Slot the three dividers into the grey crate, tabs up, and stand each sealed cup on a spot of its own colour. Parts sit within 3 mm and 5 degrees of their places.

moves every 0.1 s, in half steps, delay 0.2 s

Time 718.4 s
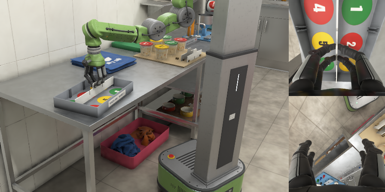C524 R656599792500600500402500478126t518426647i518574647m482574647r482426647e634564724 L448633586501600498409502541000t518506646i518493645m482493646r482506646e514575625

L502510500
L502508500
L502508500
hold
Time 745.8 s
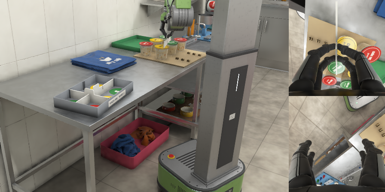C524 R657599792500600500402500478126t518426647i518574647m482574647r482426647e634564724 L537608741501600500403501524000t518505646i518492645m482493646r482506646e544574670

L376500437498470502500
L378500431498470502500
L385500425498468502500
L389500417498468502500
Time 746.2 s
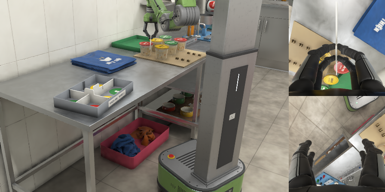C524 R657599792500600500402500478126t518426647i518574647m482574647r482426647e634564724 L510608730501600500400501503000t518505646i518492645m482493646r482506646e538573664

L393500411498470502500
L399500403496470502500t500470480
L407500397496470502500
L415500391498470502500
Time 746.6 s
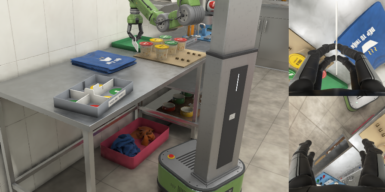C524 R657599792500600500402500478126t518426647i518574647m482574647r482426647e634564724 L486608713501600499402501480000t518505646i518492645m482493646r482506646e533573659

L425500383498470500500
L431500377498470500500
L441500376498470502500
L449500372498470502500
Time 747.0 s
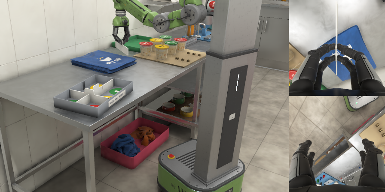C524 R657599792500600500402500478126t518426647i518574647m482574647r482426647e634564724 L468608691502600498409501459000t518505646i518492645m482493646r482506646e529572654

L457500368496468500500
L465500366496468500500
L473500364498470500500
L481500362498470500500
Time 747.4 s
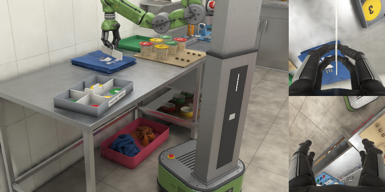C524 R657599792500600500402500478126t518426647i518574647m482574647r482426647e634564724 L456608664502600498420501440000t518505646i518492645m482493646r482506646e526571648

L487498362496470500500
L493498362496470500500
L499500360496470500500
L505502360498470500500
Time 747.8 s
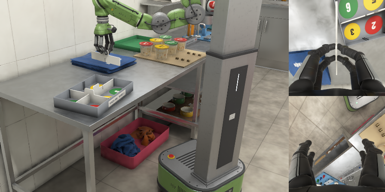C524 R657599792500600500402500478126t518426647i518574647m482574647r482426647e634564724 L452608635503600499436501423000t518505646i518492645m482493646r482506646e523570641

L507514376498472500500
L509542400498478500500
L508556434498486500500
L506554468
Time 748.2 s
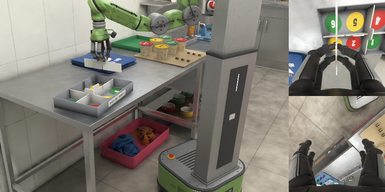C524 R657599792500600500402500478126t518426647i518574647m482574647r482426647e634564724 L452610607504600499454501411000t518505646i518492645m482493646r482506646e519570633

L502536490496498502500t500471480i500542467
L502516498
hold
hold
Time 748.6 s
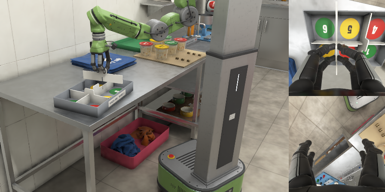C524 R656599792500600500402500478126t518426647i518574647m482574647r482426647e634564724 L453620599504600499459500409000t518505646i518492645m482493646r482506646e518577630

hold
hold
hold
L502500500
hold
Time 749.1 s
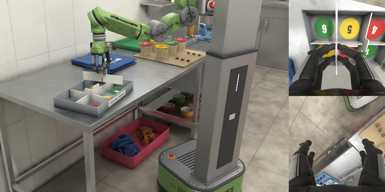C524 R656599792500600500402500478126t518426647i518574647m482574647r482426647e634564724 L453621599504600498459499409000t518505646i518492645m482493646r482506646e519578631

hold
L502498500
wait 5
L502502498502500498500
L500506496504502498500
L498508496504502498500
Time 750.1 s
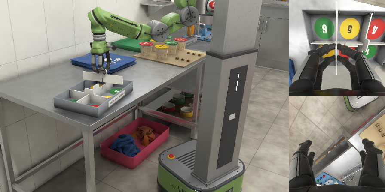C524 R656599792500600500402500478126t518426647i518574647m482574647r482426647e634564724 L453621599504600498459500409000t518505646i518492645m482493646r482506646e519578631

L500508498
L502506500
L502506500
L500506500
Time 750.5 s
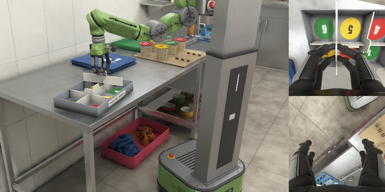C524 R656599792500600500402500478126t518426647i518574647m482574647r482426647e634564724 L453623598506600500459502409000t518505646i518492645m482493646r482506646e518578630

L500506500
L500506500
L498508500
L498506500
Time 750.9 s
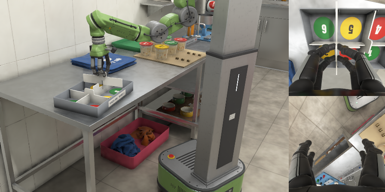C524 R656599792500600500402500478126t518426647i518574647m482574647r482426647e634564724 L453624599505600500459502409000t518505646i518492645m482493646r482506646e518579630

L500506500
L502508500
L504508498502500502500
L504506498
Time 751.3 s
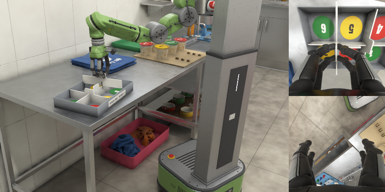C524 R656599792500600500402500478126t518426647i518574647m482574647r482426647e634564724 L452626599505600500459502409000t518505646i518492645m482493646r482506646e517580630

L504508498502500504500
L504510498502500504500
L506508498502500504500
L504508498
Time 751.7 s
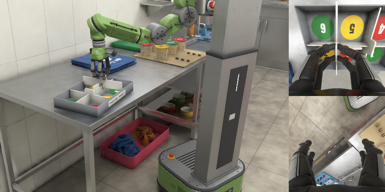C524 R656599792500600500402500478126t518426647i518574647m482574647r482426647e634564724 L453628598503600501458503409000t518505646i518492645m482493646r482506646e519581630

L504510498500500502500
L502508498
L502508500
L502510498
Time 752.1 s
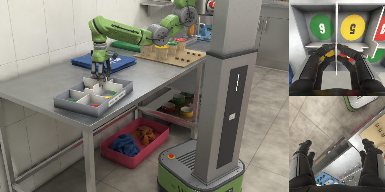C524 R656599792500600500402500478126t518426647i518574647m482574647r482426647e634564724 L453630598502600502458502409000t518505646i518492645m482493646r482506646e520583630

L502510498t500471481i500542466m500543465
L502510500
L502510500
L502510500
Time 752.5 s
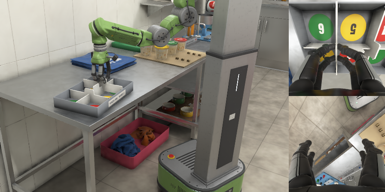C524 R656599792500600500402500478126t518426647i518574647m482574647r482426647e634564724 L453632598502600502458502409000t518505646i518492645m482493646r482506646e520584630

L502510498
L502510498
L502510500
L502508500
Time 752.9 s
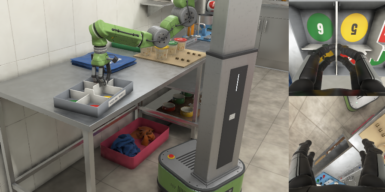C524 R656599792500600500402500478126t518426647i518574647m482574647r482426647e634564724 L453635598502600502458502409000t518505646i518492645m482493646r482506646e521585630

hold
hold
Lt500480489i500530481m500531481r500470481
Lt500495498i500508497m500508497r500492497
L500498498t500501500i500499500m500499500r500501500
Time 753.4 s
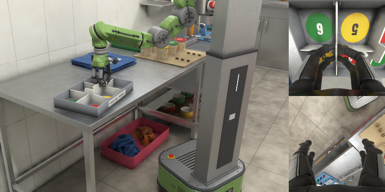C524 R657599792500600500402500478126t518426647i518574647m482574647r482426647e634564724 L453636598501600502458502409000t518505646i518492645m482493646r482506646e521586630

L500496498t500501500i500499500m500499500r500501500
L502476500498500500500t500501499i500499499m500499499r500501499
L502450502496500502500t500502499i500499499m500499499r500501499
L500422512t500507500i500493500m500494500r500507500
L498410532t500514500i500487501m500487500r500515500
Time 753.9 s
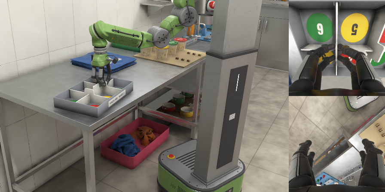C524 R656599792500600500402500478126t518426647i518574647m482574647r482426647e634564724 L453634598501600501458502409002t518508646i518489646m482490646r482508646e521585631

L493438574t500517501i500483501m500483501r500518501
L491478614t500518500i500481500m500482500r500519500
L495498634t500517500i500481500m500482500r500518500
L499500636t500518500i500481500m500482500r500518500
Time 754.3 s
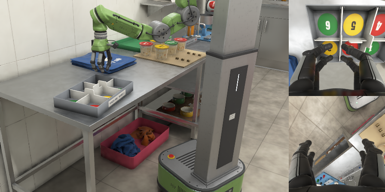C524 R657599792500600500402500478126t518426647i518574647m482574647r482426647e634564724 L453619606500600500458500409027t518521646i518478646m482479646r482521646e521579633

L507500636t500518500i500481500m500481500r500518500
L513500636t500518500i500481500m500481500r500518500
L519500634t500513500m500486500r500514500
L523500634i500494500r500509500
